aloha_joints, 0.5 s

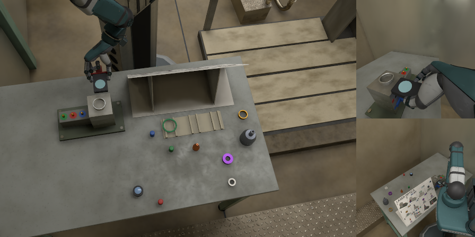R joints 89 72 139 -83 54, 105 -361 149, 50 -40 -77, -63 -78 0, 29, tips 17 16 124, 15 75 125, 6 45 63. Torso joints 919. Base. Camera 647 -678 1296, -18 32 -93, 75 65 8
[1.547, 1.254, 2.432, -1.454, 0.950, 0.30, 0.017, 0.016, 0.124, 0.015, 0.075, 0.125, 0.006, 0.045, 0.063, 0.919, 0.000, 0.000, 0.000]

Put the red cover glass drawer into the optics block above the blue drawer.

[1.577, 1.390, 2.304, -1.454, 0.946, 0.14, 0.018, 0.032, 0.122, 0.017, 0.059, 0.122, 0.006, 0.045, 0.062, 0.919, 0.000, 0.000, 0.000]
